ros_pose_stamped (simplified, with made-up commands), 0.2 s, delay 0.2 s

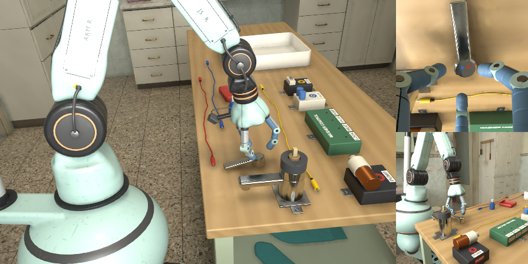R 105 -385 62, 2 -19 -98, 91 -40 10, 50, tips 0 -32 146, 28 16 146, -29 16 146. Base. Camera -596 -329 562, 84 11 -54, 9 -99 -7
pose: {position: {x: 0.1054, y: -0.3853, z: 0.0618}, orientation: {x: 0.837, y: 0.539, z: -0.041, w: 0.086}}
gripper: {position: 0.0496}
thumb: {thumb_x: 0.0000, thumb_y: -0.0325, thumb_z: 0.1462}
index: {index_x: 0.0285, index_y: 0.0164, index_z: 0.1464}
middle: {middle_x: -0.0287, middle_y: 0.0163, middle_z: 0.1464}
base: {forward: 0.0000, left: 0.0000, turn_left: 0.000}

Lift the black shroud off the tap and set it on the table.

pose: {position: {x: 0.0995, y: -0.3938, z: 0.1468}, orientation: {x: 0.915, y: 0.397, z: -0.019, w: 0.071}}
gripper: {position: 0.0497}
thumb: {thumb_x: 0.0000, thumb_y: -0.0327, thumb_z: 0.1462}
index: {index_x: 0.0288, index_y: 0.0163, index_z: 0.1471}
middle: {middle_x: -0.0287, middle_y: 0.0162, middle_z: 0.1465}
base: {forward: -0.0002, left: 0.0000, turn_left: 0.000}
